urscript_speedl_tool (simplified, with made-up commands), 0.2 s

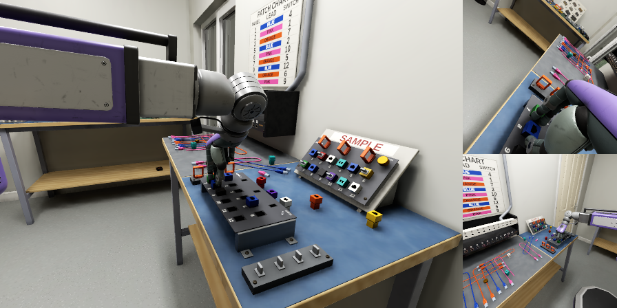R -35 215 501, -1 100 0, -38 -1 93, 24, tips 15 28 122, 24 66 123, 7 66 122, -8 29 65, -17 31 57. Base. Camera 285, 0 29 96, 100 -2 0

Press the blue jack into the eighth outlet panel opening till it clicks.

speedl(in_tool([0.003, 0.003, -0.019, 0.02, -0.06, 0.00]), a=5)
rq_move(185)
set_thumb([0.000, 0.000, 0.000])
set_index([0.000, 0.000, 0.000])
set_middle([0.000, 0.000, 0.000])
set_ring([-0.001, 0.000, 0.032])
set_little([-0.002, 0.000, 0.026])
set_base([0.000, 0.000, 0.00])
